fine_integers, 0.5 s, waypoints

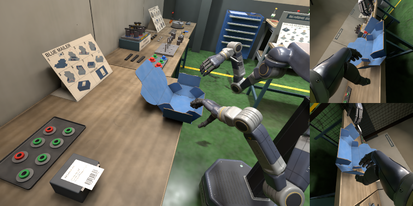R 401 -306 1004, 50 -3 -86, 56 77 30, 34, tips 15 22 124, 21 71 125, 4 72 125, -13 72 121, -28 74 110. L 501 85 984, 50 -25 -83, -15 92 -36, 80, tips 15 1 124, 21 -94 125, 4 -94 125, -13 -95 121, -28 -96 107. Base. Camera 706 672 1481, -1 -80 -61, -100 -5 8
40115,-30585,100449,8915,24717,2005,3449,1513,2207,12427,2096,7138,12536,373,7174,12527,-1299,7241,12116,-2784,7365,10955,50111,8454,98437,-3219,25964,-4427,8004,1512,94,12438,2111,-9419,12503,406,-9400,12543,-1271,-9521,12119,-2766,-9569,10674,0,0,0

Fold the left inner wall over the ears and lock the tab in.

48604,-29379,102390,6927,29454,3906,3466,1522,2225,12426,2094,7145,12538,369,7192,12532,-1300,7303,12120,-2778,7383,10955,48646,12517,95513,-10303,25732,-5748,7999,1543,14,12422,2050,-9340,12589,410,-9420,12543,-1276,-9525,12115,-2778,-9544,10692,2,-2,-1
